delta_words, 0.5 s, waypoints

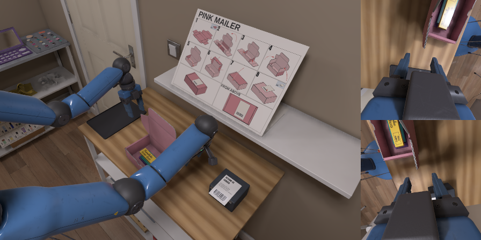R 41 793 610, -18 97 18, 75 1 66, 56. L -209 794 882, 18 97 -19, -68 -2 -73, 56. Base. Camera 1808, 0 70 72, 100 0 0

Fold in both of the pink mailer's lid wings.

R left 30 away 31 cw 2 L right 31 near 31 ccw 3 B500500500
